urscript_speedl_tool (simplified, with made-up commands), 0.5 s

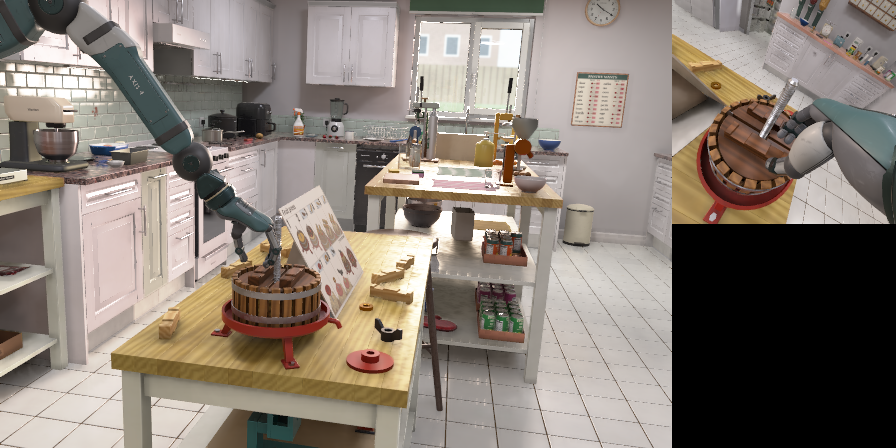R -152 338 1214, 2 97 26, 98 3 -19, 35, tips 15 22 124, 21 72 125, 4 72 125. Base. Camera 531, 1 21 98, 100 -4 0

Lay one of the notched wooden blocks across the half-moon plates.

speedl(in_tool([0.081, -0.132, -0.106, 0.03, -0.17, -0.38]), a=5)
rq_move(162)
set_thumb([0.000, 0.000, 0.000])
set_index([0.000, 0.000, 0.000])
set_middle([0.000, 0.000, 0.000])
set_base([0.000, 0.000, 0.000])
